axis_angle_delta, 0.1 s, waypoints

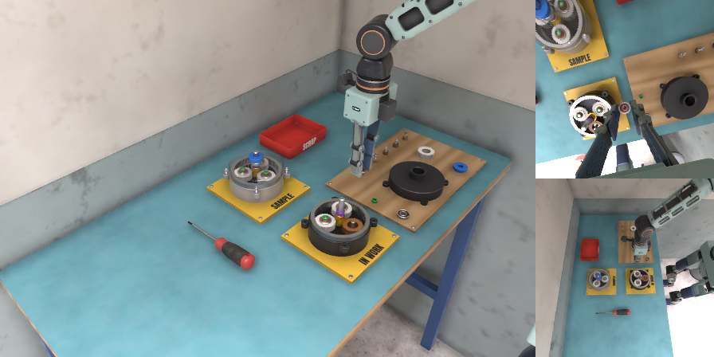R 521 -15 994, 0 0 -100, 0 -100 0, 25. Base. Camera 83 720 1583, 56 -57 -60, -72 -70 -1

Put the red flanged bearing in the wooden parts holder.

position: 4.6 -7.7 -4.1; rotation: -0.66 -0.75 0.05 0.2; gripper: 0.0
base: 0.0 0.0 0.0
